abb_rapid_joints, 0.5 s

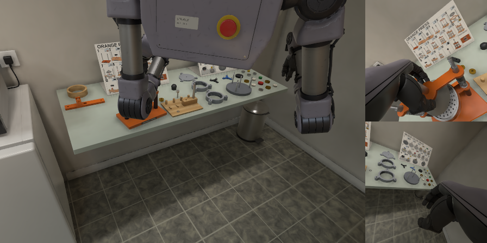R joints 0 20 130 20 -90 10, 445 -313 1083, 0 3 -100, 100 8 1, 31, tips 15 24 124, 22 69 125, 5 70 126, -11 40 66, -27 38 59. L joints -14 -3 123 -33 -86 48, 349 345 1001, -1 1 -100, -58 -81 -1, 43, tips 14 -16 124, 23 -74 125, 5 -75 125, -12 -43 56, -28 -40 50. Torso joints 690. Base. Camera -584 -77 1479, 79 17 -58, 25 -97 6
T_ROB_R: MoveAbsJ [0.1,19.9,129.6,19.9,-89.8,9.7], vmax, fine, tool0;
T_ROB_R: g_MoveTo 30.7;
T_ROB_R: Set_thumb [14.6,23.8,124.1];
T_ROB_R: Set_index [22.5,69.3,125.4];
T_ROB_R: Set_middle [5.0,69.9,125.8];
T_ROB_R: Set_ring [-11.3,40.2,66.0];
T_ROB_R: Set_little [-27.1,37.7,59.1];
T_ROB_L: MoveAbsJ [-13.5,-3.1,123.4,-32.6,-86.1,48.1], vmax, fine, tool0;
T_ROB_L: g_MoveTo 43.5;
T_ROB_L: Set_thumb [14.1,-15.6,124.4];
T_ROB_L: Set_index [22.9,-73.5,125.4];
T_ROB_L: Set_middle [5.0,-74.5,125.4];
T_ROB_L: Set_ring [-11.8,-43.0,55.8];
T_ROB_L: Set_little [-27.8,-40.3,50.4];
Set_torso [689.7];
Set_base [0.0,0.0,0.0];

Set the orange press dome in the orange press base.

T_ROB_R: g_MoveTo 30.9;
T_ROB_R: Set_thumb [14.5,23.4,124.1];
T_ROB_R: Set_index [22.7,68.7,125.4];
T_ROB_R: Set_middle [5.0,70.3,125.8];
T_ROB_R: Set_ring [-11.4,40.2,66.1];
T_ROB_R: Set_little [-27.4,38.1,59.5];
T_ROB_L: MoveAbsJ [-13.4,-3.0,123.4,-32.3,-86.4,47.4], vmax, fine, tool0;
T_ROB_L: g_MoveTo 45.7;
T_ROB_L: Set_thumb [14.2,-14.4,124.4];
T_ROB_L: Set_index [22.9,-74.6,125.4];
T_ROB_L: Set_middle [5.0,-75.5,125.5];
T_ROB_L: Set_ring [-11.7,-43.1,55.8];
T_ROB_L: Set_little [-27.5,-40.0,50.8];
Set_base [-0.1,0.2,0.0];
